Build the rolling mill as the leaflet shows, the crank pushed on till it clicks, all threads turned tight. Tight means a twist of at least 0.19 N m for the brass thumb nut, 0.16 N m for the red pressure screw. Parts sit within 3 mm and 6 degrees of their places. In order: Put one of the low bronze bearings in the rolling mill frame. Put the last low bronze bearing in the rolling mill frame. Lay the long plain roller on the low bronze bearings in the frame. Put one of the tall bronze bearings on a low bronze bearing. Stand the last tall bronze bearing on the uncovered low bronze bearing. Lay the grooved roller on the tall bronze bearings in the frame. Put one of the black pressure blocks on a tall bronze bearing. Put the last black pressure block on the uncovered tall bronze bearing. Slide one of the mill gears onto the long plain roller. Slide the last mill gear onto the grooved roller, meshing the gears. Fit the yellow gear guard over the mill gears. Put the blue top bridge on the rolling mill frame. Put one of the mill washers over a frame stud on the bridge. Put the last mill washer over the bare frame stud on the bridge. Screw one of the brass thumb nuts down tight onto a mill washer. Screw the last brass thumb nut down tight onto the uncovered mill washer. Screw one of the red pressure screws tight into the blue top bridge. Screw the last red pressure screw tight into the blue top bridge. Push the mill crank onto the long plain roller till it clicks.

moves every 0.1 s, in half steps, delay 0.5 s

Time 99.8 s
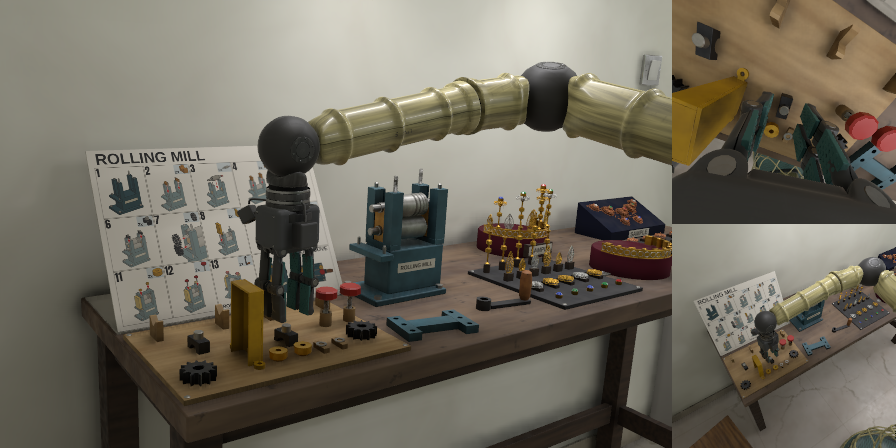C513 R484585491501600500574500568030e590507545

hold
hold
hold
R500500500500500500471
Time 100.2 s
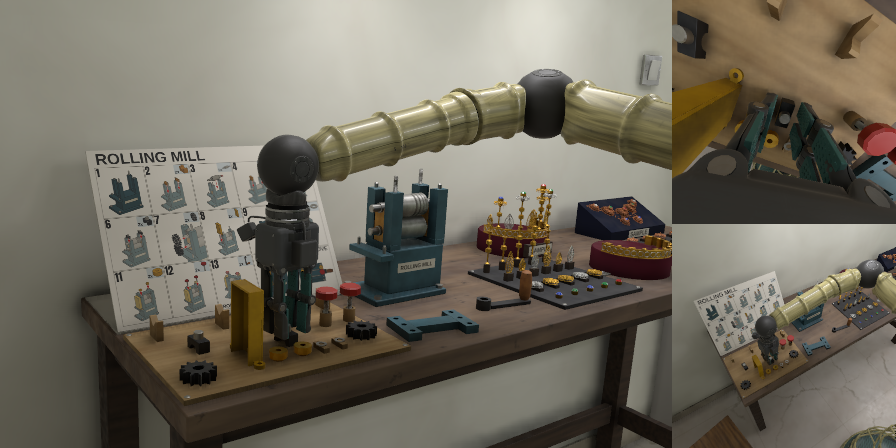C513 R484591491501600500574500568029e589510545

hold
hold
hold
hold
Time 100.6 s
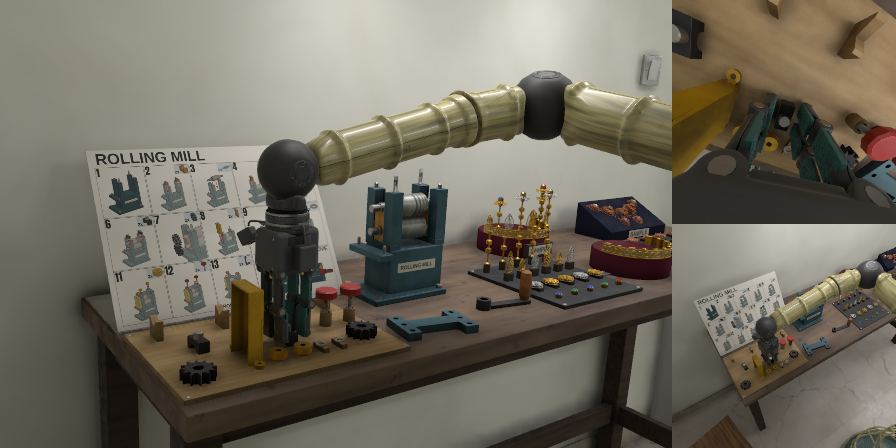C513 R484592491501600500574500568029e589510545

hold
R502484500
R502466500e504490501
R500438498e506480501
R498414498
R498394498
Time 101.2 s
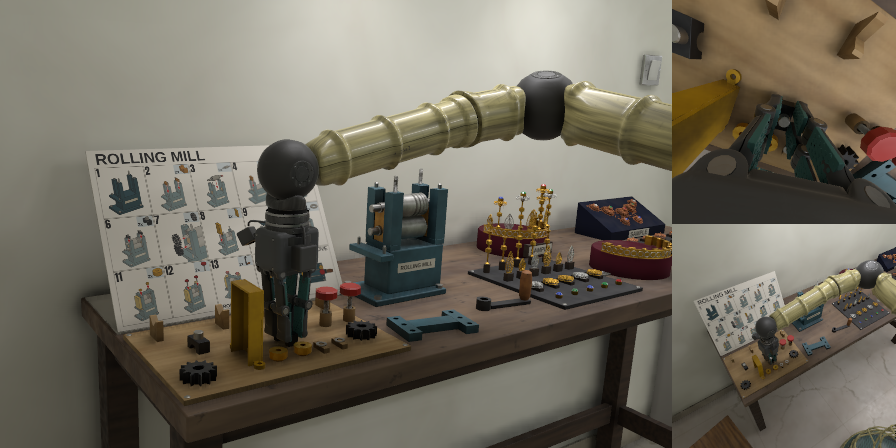C513 R484592491501600499574500568017e589510545

R502392500
R507390507
R513394518
R525406532500502500500
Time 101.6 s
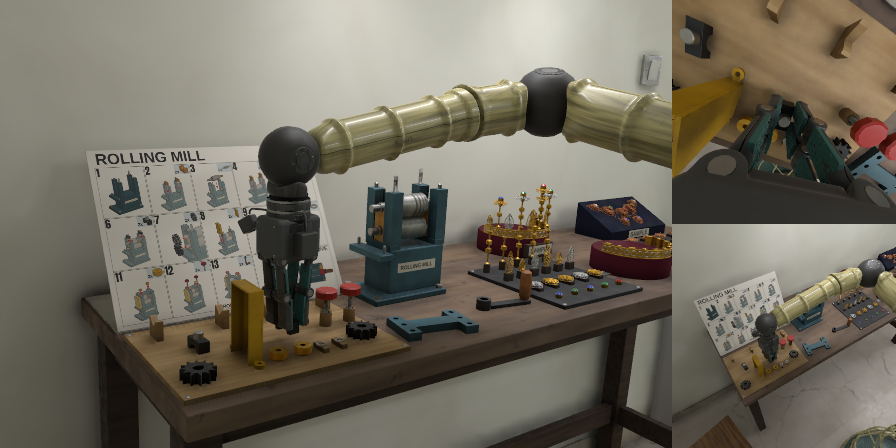C513 R484586491501600499574500568017e590508545

R536420547500504500500
R549438563500504500500e562488531
R558452574500504500500
R564468583500504498500
